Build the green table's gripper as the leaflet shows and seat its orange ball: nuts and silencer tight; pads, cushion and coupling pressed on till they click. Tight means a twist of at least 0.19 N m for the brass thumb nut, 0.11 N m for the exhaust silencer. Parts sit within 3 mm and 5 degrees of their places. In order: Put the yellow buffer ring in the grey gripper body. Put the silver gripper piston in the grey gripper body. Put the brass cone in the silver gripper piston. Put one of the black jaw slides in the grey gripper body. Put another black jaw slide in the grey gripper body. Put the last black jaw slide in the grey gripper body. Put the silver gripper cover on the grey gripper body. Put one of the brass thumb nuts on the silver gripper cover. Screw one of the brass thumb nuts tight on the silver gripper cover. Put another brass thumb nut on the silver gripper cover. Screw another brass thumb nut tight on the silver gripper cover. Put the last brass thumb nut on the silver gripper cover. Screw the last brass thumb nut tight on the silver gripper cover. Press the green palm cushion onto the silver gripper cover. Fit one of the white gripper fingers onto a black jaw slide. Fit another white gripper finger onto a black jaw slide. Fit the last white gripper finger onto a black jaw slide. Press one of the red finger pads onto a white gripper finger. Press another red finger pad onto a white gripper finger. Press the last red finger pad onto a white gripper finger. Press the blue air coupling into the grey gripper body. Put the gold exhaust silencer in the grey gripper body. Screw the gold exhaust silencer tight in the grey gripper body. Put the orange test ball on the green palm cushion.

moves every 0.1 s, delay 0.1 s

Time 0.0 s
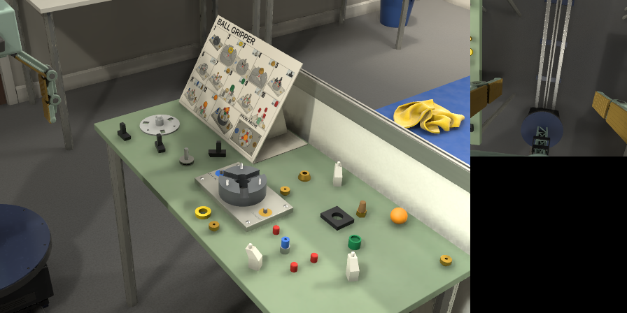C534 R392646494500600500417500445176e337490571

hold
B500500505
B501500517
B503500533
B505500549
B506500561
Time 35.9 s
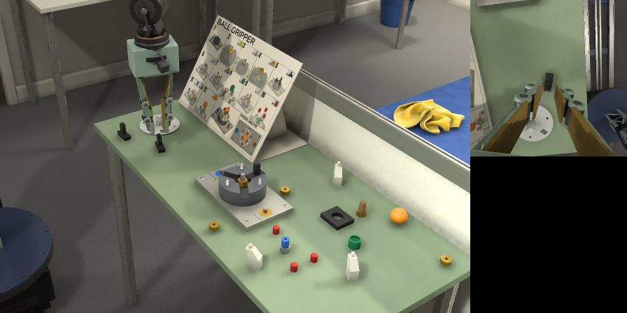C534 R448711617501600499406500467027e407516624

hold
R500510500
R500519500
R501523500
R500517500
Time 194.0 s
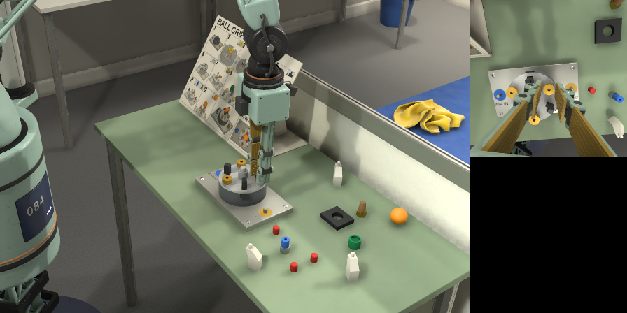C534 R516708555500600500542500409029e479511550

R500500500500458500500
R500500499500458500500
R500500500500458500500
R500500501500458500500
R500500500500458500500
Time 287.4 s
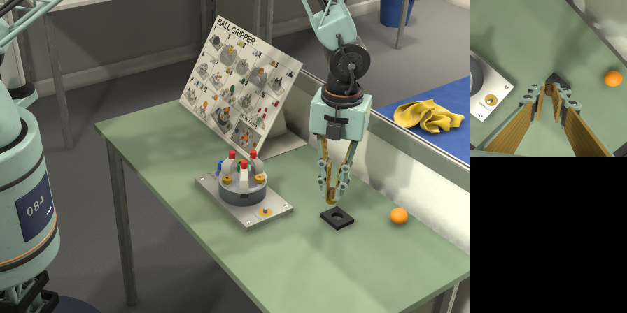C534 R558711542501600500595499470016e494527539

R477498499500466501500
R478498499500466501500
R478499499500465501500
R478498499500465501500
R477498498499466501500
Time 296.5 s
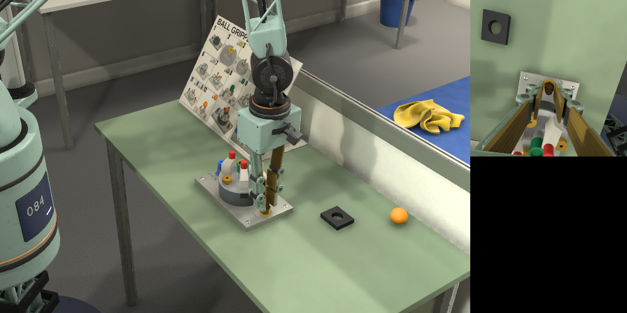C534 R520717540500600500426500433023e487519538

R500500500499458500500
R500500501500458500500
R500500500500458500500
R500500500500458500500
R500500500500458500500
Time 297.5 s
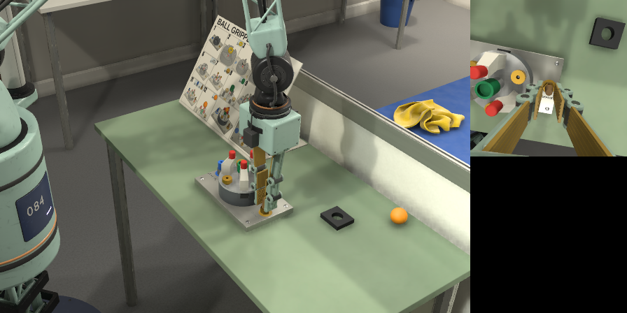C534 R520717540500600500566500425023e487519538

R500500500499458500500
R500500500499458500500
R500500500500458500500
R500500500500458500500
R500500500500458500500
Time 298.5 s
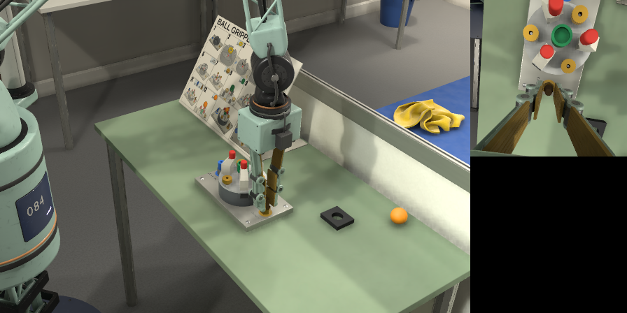C534 R520717540500600500576500565023e487519538

R500500500500458500500
R500500500500461500500
R500499500500475500500
R500500500
hold
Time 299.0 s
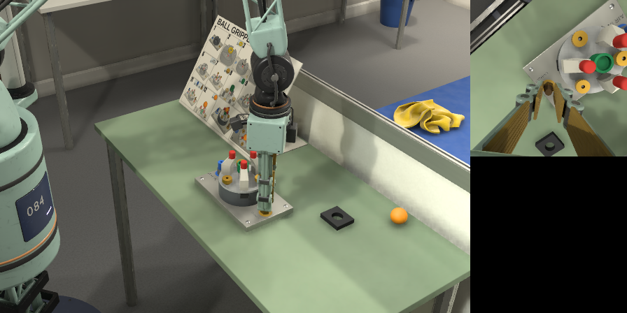C534 R520717540500600500518500598023e487519538

R500500500500500500477
R500500500
hold
hold
hold
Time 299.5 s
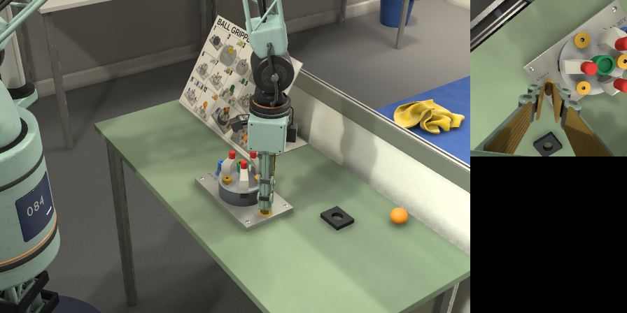C534 R520717540500600500517500599016e487519538

hold
R500500500500518500500
R500500500500535500500
R500500500500542500500
R500500500500542500500
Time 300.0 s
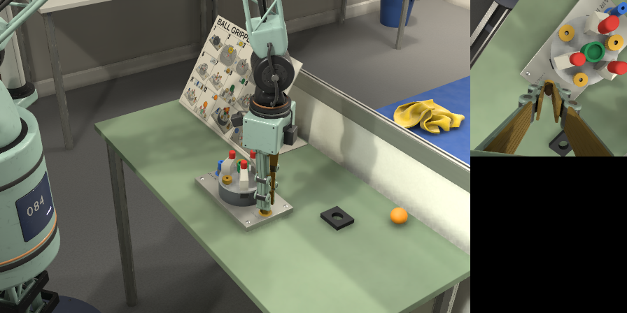C534 R520717540500600500547500588016e487519538

R500500500500542500500
R500500500500542500500
R500500500500542500500
R500500500500542500500
R500500500500542500500
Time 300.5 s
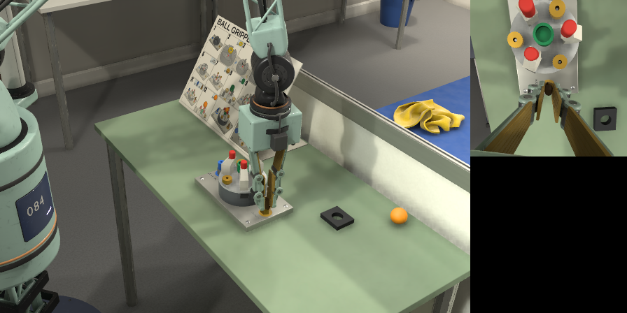C534 R520717540500600500596500529016e487519538

R500500500500542500500
R500500500500542500500
R500500500500543500500
R500500500500543500500
R500500500500542500500
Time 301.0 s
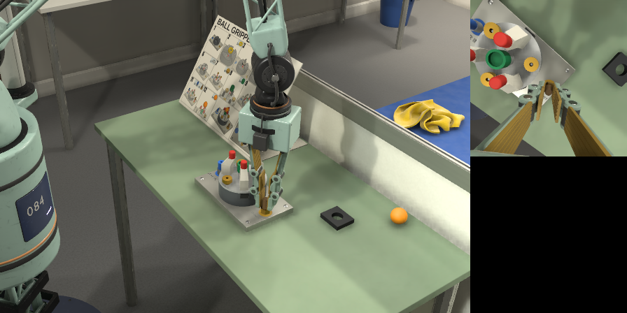C534 R520717540500600500588500453016e487519538

R500500500500542500500
R500500500500542500500
R500500500500542500500
R500500500500542500500
R500500500500542500500
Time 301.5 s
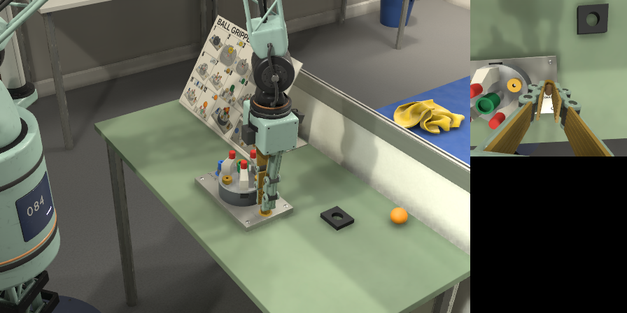C534 R520717540500600500530500405016e487519538

R500500500500542500500
R500500500500542500500
R500500500500542500500
R500500500500542500500
R500500500500542500500
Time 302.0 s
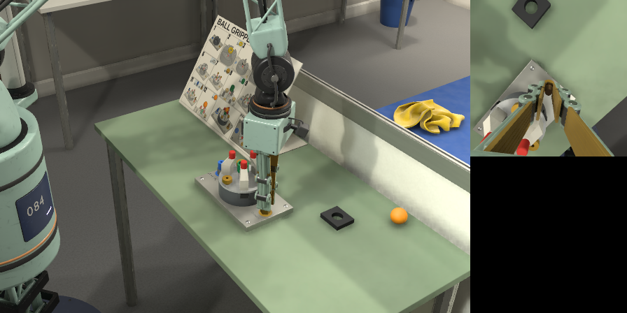C534 R520717540500600500455500411016e487519538

R500500500500542500500
R500500500500542500500
R500500501500542500500
R500500501500542500500
R500500501500542500500
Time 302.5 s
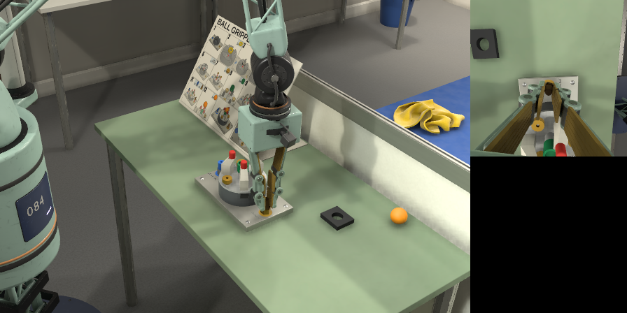C534 R520717540500600500405500468016e487519538

R500500500501543500500
R500500500501542500500
R500500500500542500500
R500500500499542500500
R500500501500542500500
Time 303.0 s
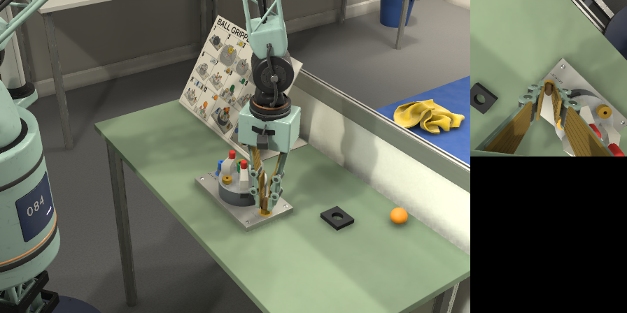C534 R520717540500600499410500545016e487519538

R500500501501541499500
R500500501500542500500
R500500500499542500500
R500500500501532500510
R500500500501516499507
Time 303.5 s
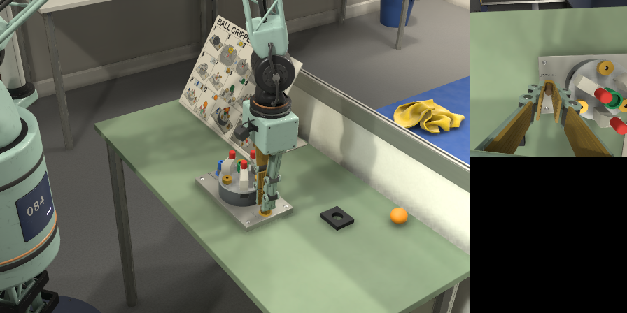C534 R520717540500600499466500594016e487519539

R500500500500504500500
hold
R500500500500490500500
R500500500500474500500
R500500500500462500500
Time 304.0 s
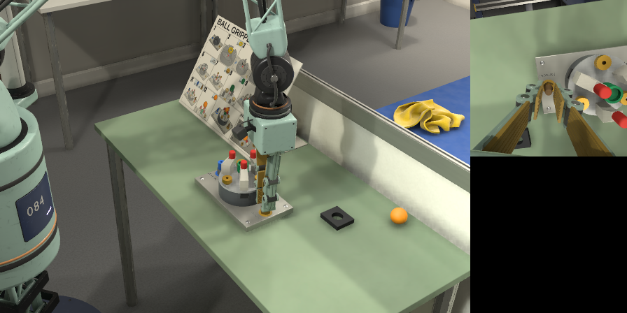C534 R520717540500600500464500593023e487519538

R500500500500458500500
R500500500500458500500
R500500500500458500500
R500500500500457500500
R500500500500457500500
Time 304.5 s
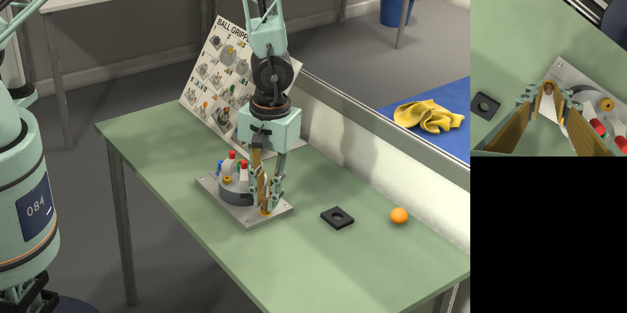C534 R520717540500600500409500542023e487519538

R500500500500458500500
R500500500500458500500
R500500500500458500500
R500500500500458500500
R500500500500458500500
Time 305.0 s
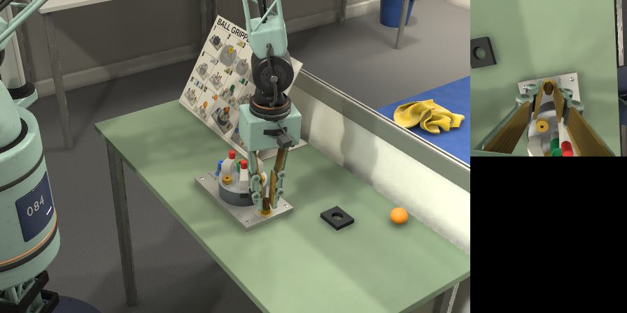C534 R520717540500600500406500466023e487519538

R500500500500458500500
R500500500500458500500
R500500500500458500500
R500500500500458500500
R500500500500458500500
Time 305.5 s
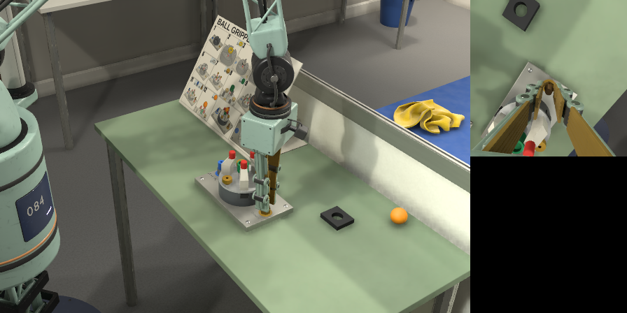C534 R520717540500600500457500410023e487519538

R500500500500458499500
R500500500500458499500
R500500500499458500500
R500500500499458500500
R500500500500458500500
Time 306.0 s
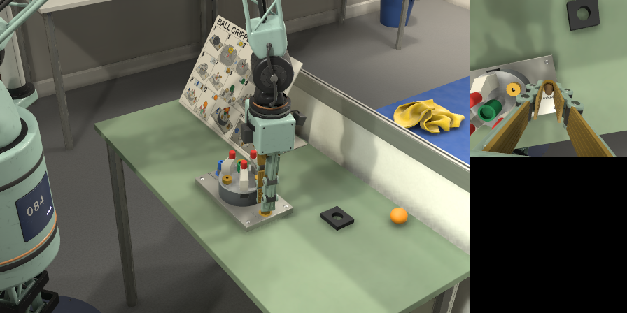C534 R520717540500600500533500406023e487519538

R500500500500458500500
R500500500500458500500
R500500500500458500500
R500500500500458500500
R500500500500458500500
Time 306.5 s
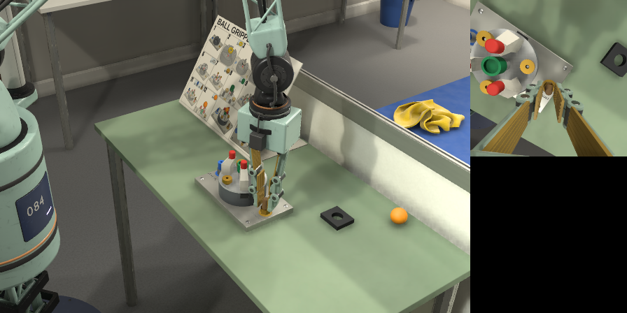C534 R520717540500600500590500456023e487519538

R500500500500458500500
R500500500500458500500
R500500500500458500500
R500500500500458500500
R500500500500458500500
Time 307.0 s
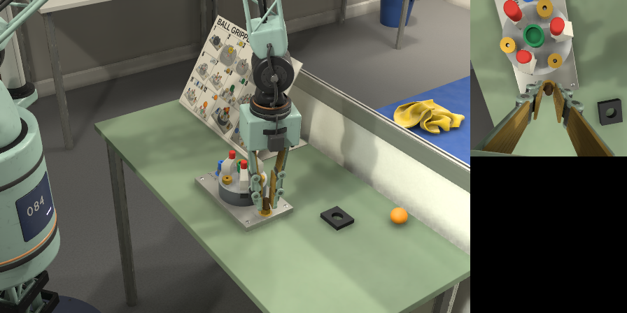C534 R520717540500600500595500531023e487519538

R500500500500458500500
R500500500500458499500
R500500500500458499500
R500500500500458500500
R500500500500461500500
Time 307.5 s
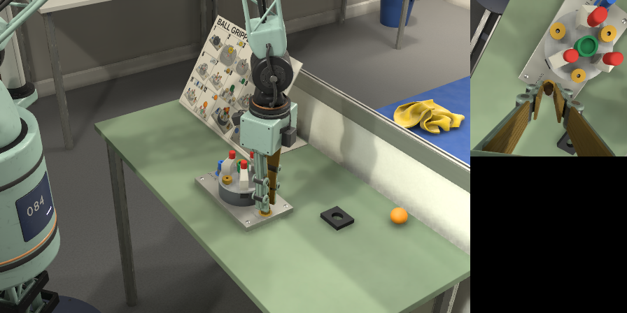C534 R520717540500600500545500589023e487519538

R500500500500475500500
hold
hold
R500500500500501500477
hold
hold
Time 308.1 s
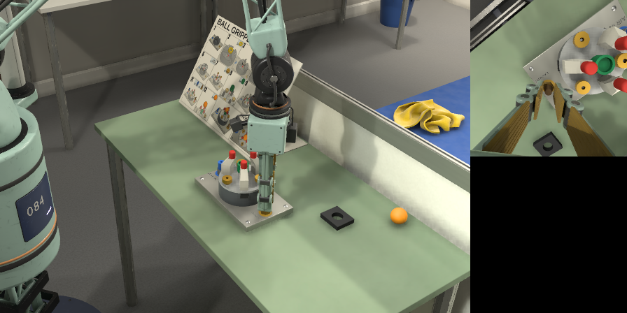C534 R520717540500600500517500599023e487519538

hold
hold
hold
hold
hold
R500500500500517500500
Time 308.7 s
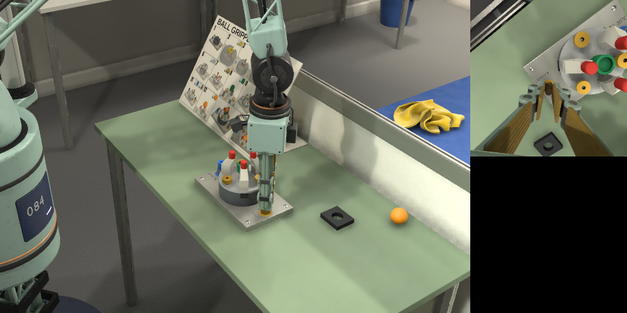C534 R520717540500600500517500598016e487519538

R500500500500534500500
R500500500500542500500
R500500500500542500500
R500500500500542500500
R500500500500542500500
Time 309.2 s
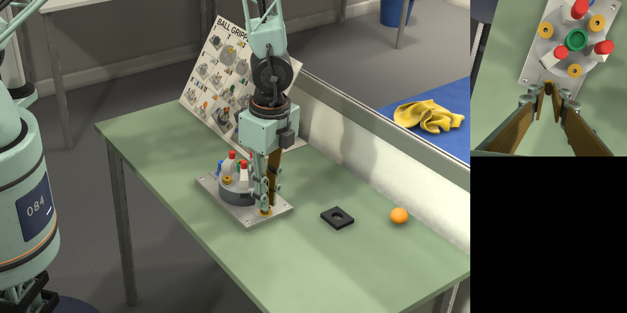C534 R520717540500600500572500569016e487519538

R500500500500542500500
R500500500500542500500
R500500500500543500500
R500500500500542500500
R500500500501542500500
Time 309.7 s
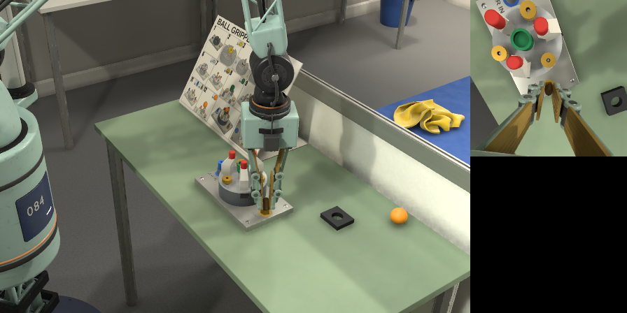C534 R520717540500600499600500499016e487519539

R500500500501543500500
R500500500500543500500
R500500500499542500500
R500500500501542500500
R500500500501543500500
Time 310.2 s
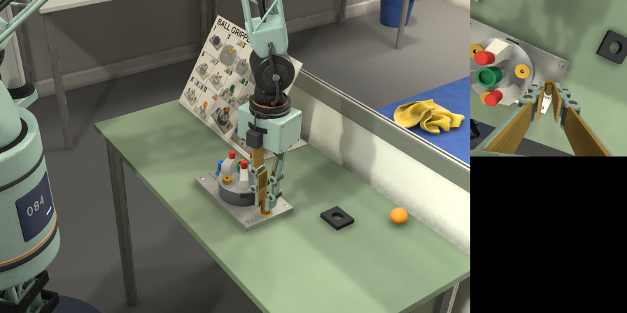C534 R520717540500600499570499429016e487519539

R500500500500542500500
R500500500500542500500
R500500500501542500500
R500500500500543500500
R500500500500542500500
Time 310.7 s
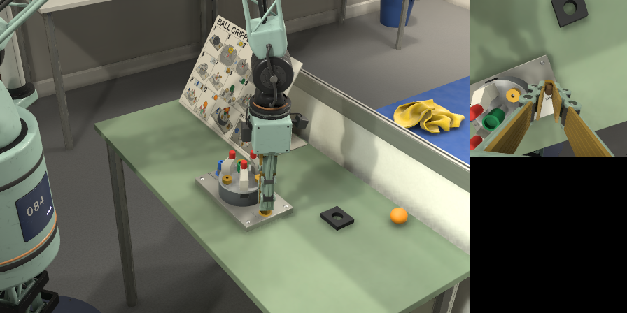C534 R520717540500600500500500400016e487519538

R500500500500542500500
R500500500501543500500
R500500500500543500500
R500500500500542500500
R500500500500542500500
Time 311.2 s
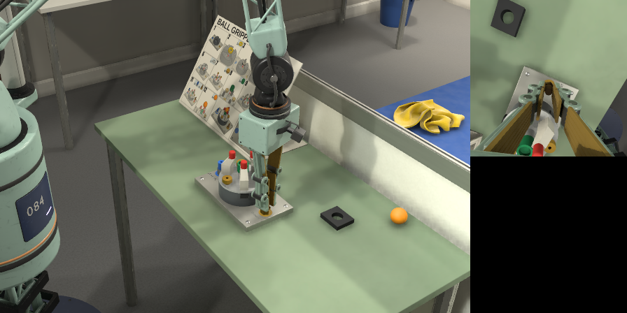C534 R520717540500600500430500429016e487519538

R500500500500542500500
R500501500501542500500
R500501500500542500500
R500500500500542500500
R500501500500543500500
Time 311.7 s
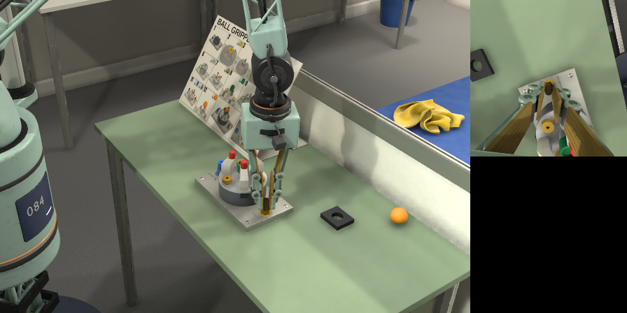C534 R520717540500600500400500498016e487519538

R500501500501543500500
R500501500501543500500
R500501500499543500500
R500501500500542500500
R500501501501542500500
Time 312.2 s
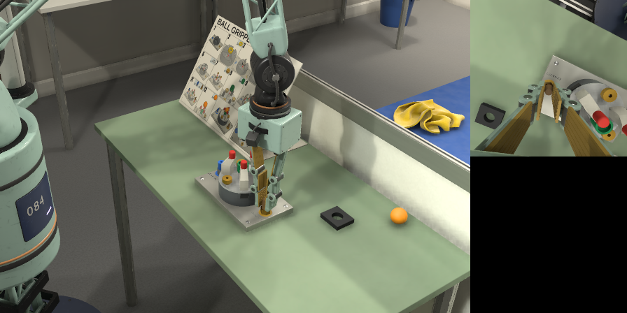C534 R520717540500600499428501569016e487519539

R500501500500543500500
R500501500499533500510
R500501500500516500507
R500501500501504500500
hold
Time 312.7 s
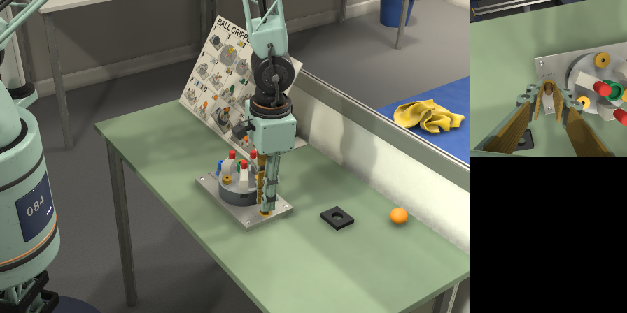C534 R520717540500600500473500596023e487519539

R500499500500491500500
R500500501500475500500
R500500500500463500500
R500500500500458500500
R500500500500458500500
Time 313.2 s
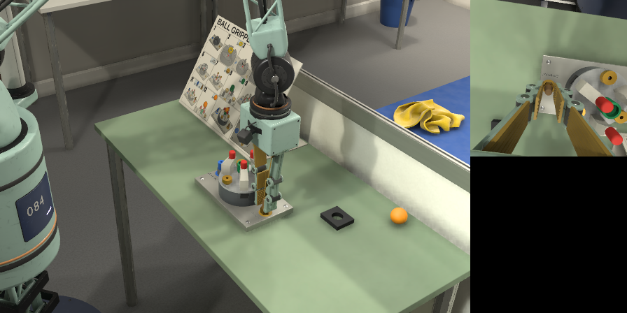C534 R520717540500600500439500579023e487519538

R500500500500459500500
R500500500500459500500
R500500500500459500500
R500500500500458500500
R500500500500459500500
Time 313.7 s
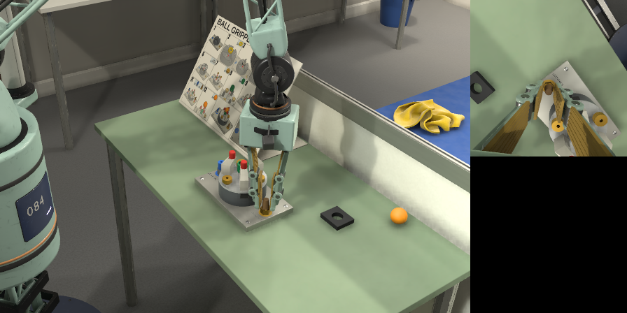C534 R520717540500600500401500514023e487519538

R500500500500459500500
R500500500500459500500
R500500500500459500500
R500500500500459500500
R500500500500459500500
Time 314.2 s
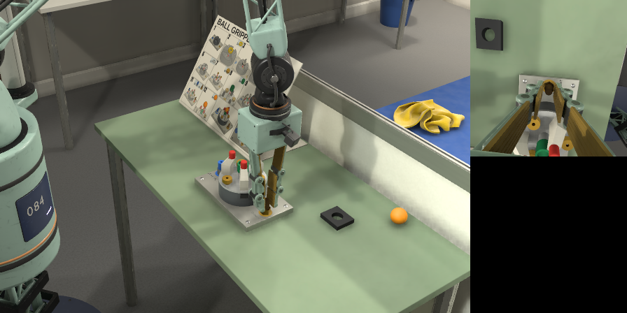C534 R520717540500600500418500442023e487519538

R500500500500458500500
R500500500500458500500
R500500500500459500500
R500500500500459500500
R500500500500459500500
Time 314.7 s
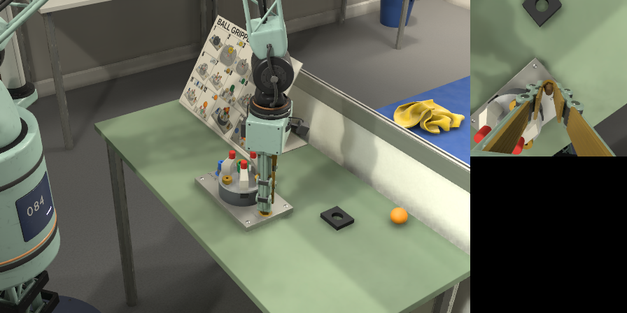C534 R520717540500600500481500402023e487519538

R500500500500459500500
R500500500500459500500
R500500500500459500500
R500500500500458500500
R500500500500459500500
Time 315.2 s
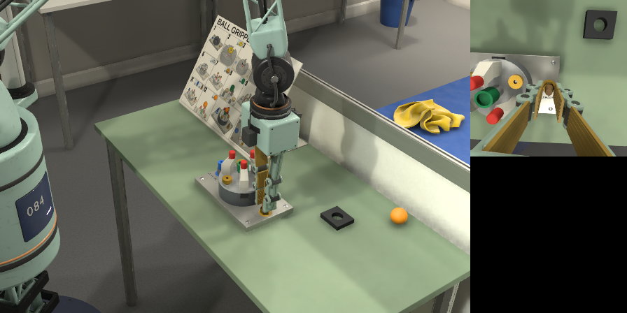C534 R520717540500600500554500416023e487519538

R500500500500468499500
R500500500500484499500
hold
hold
R500500500500501500477
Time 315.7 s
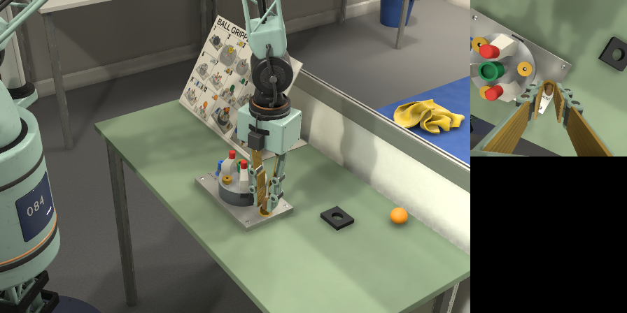C534 R520717540500600500581500442023e487519538

hold
hold
hold
hold
hold
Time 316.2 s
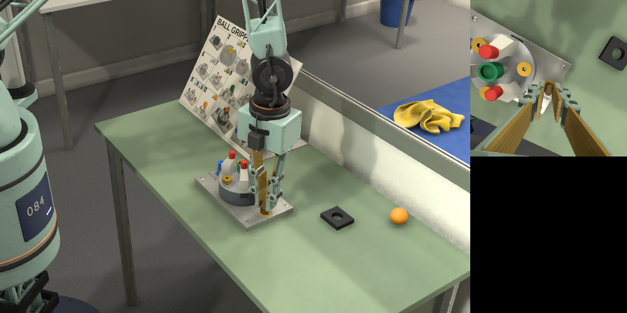C534 R520717540500600500581500441016e487519538

hold
hold
R500500500500517500500
R500500500500534500500
R500500500500542500500
R500500500500542501500
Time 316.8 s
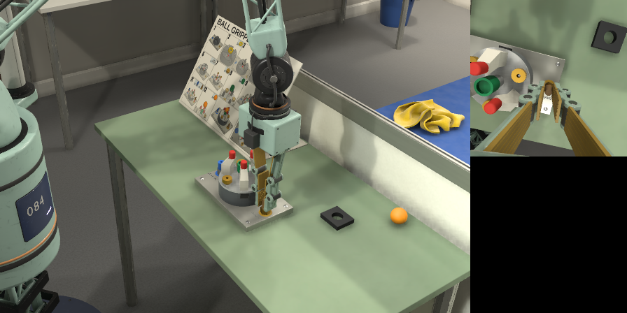C534 R520717540501600500559500419016e487519538

R500500500500542501500
R499500500500542500500
R499500500500541499500
R499500500500533500500
R500500500500522501500
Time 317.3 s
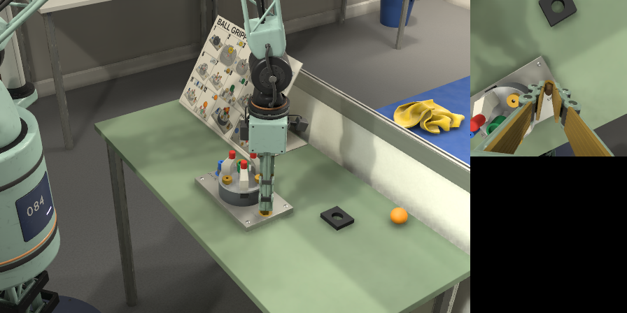C534 R520717540501600500487500401016e487519538

R500500500501515501500
R500500500500497500500
hold
hold
hold
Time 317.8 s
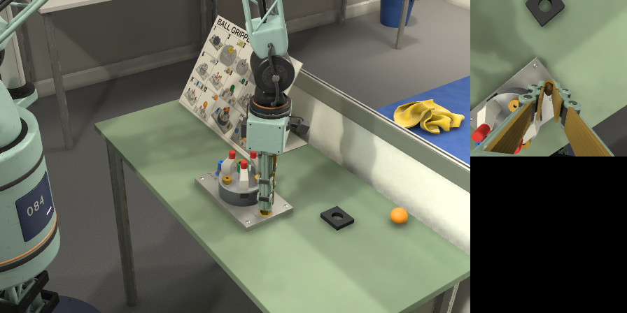C534 R520717540500600499478499402016e487519539

hold
R500500500500500500514
R499500500500500500500
hold
hold
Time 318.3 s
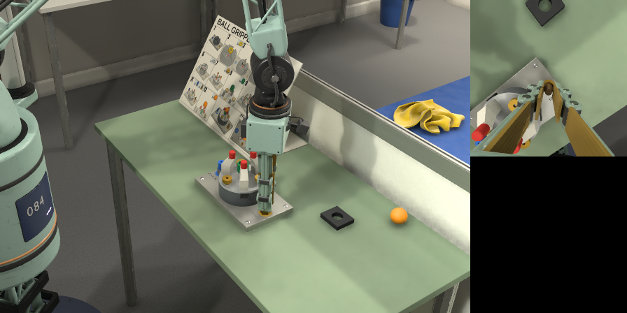C534 R520717540500600500478500402025e487519538

hold
hold
R500500500500503500500
R500500500500515500500
R500501500501524500500
R500504500501518500500
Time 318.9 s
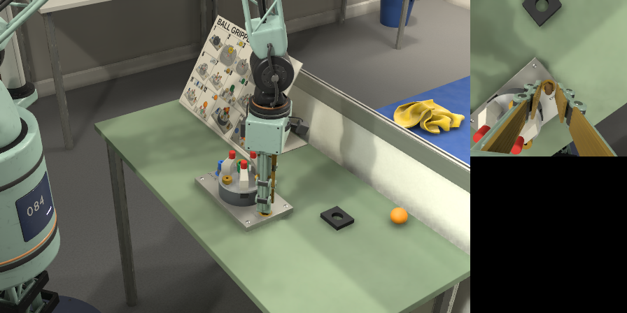C534 R520717540500600499470500405030e487519539

R500506500
R500506500
R500504500
hold
hold
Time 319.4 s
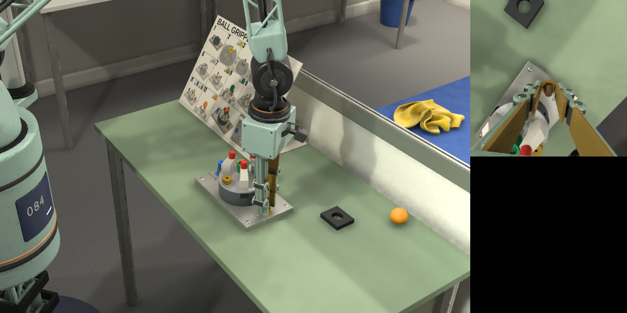C534 R520720540500600500455500411030e489521538

R500500500500500500470
hold
hold
hold
hold
hold
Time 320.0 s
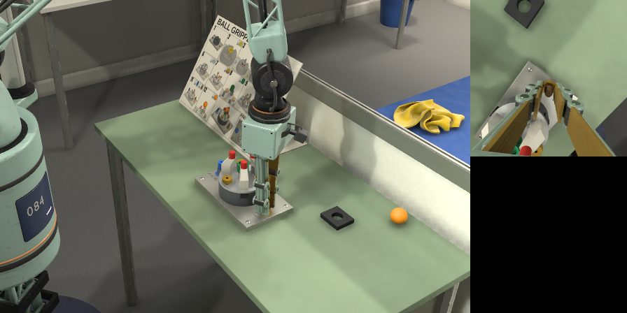C534 R520720540500600500455500411024e489521538

hold
R500500500500510500500
R500500500500527500500
R500500500500538500500
R500500500500541500500
R500500500500541500500
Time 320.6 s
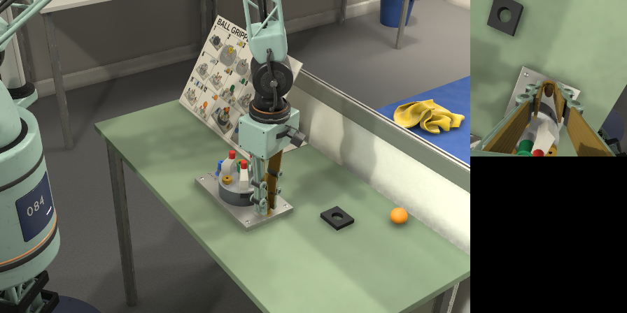C534 R520720540500600500429500429024e489521538

R500500500500541500500
R500500500500541500500
R500499500500530500500
R500500500500514500510
R500500500500503500506
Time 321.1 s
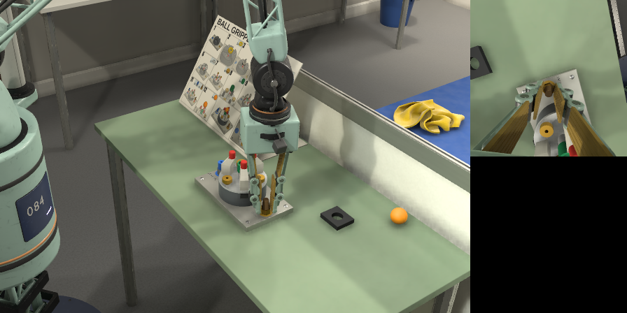C534 R520720540500600500400500490024e489521538

hold
hold
hold
hold
R500490500
